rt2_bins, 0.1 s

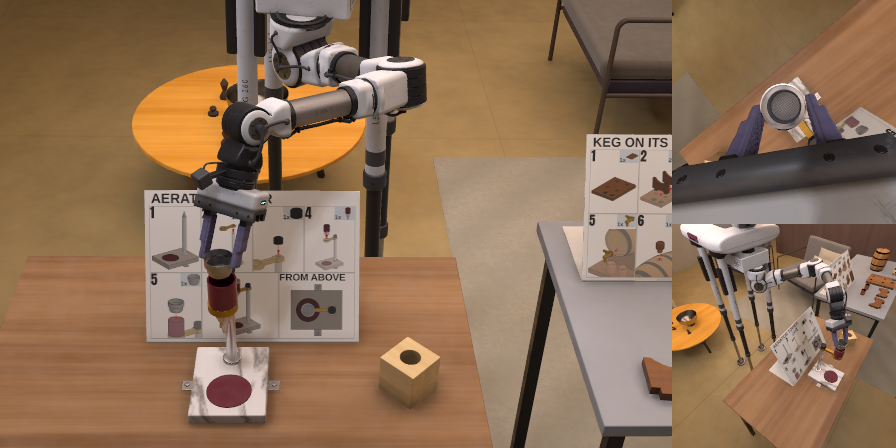R 874 -16 333, 44 -13 -89, -27 -96 1, 49. Base. Camera 2090 357 1314, -80 -12 -59, -16 99 2

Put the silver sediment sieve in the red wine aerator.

0 128 128 128 128 128 128 164 128 128 128
